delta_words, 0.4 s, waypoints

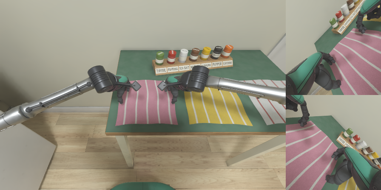R 127 463 379, 0 100 0, -21 0 98, 60, tips 15 9 125, 24 84 125, 6 84 125, -10 40 66, -21 39 60. L -86 458 374, 0 100 1, -21 1 -98, 60, tips 15 -9 124, 23 -84 126, 6 -84 125, -10 -41 66, -21 -39 60. Base. Head 0 44. Camera 498, 0 77 63, 100 0 0

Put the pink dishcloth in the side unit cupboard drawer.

R left 1 down 19 open 1t500500499i500500500m500500500r500500500l500500500 L right 1 down 20 open 1t500500500i500500500m500500500r500500499l500500500 E500501
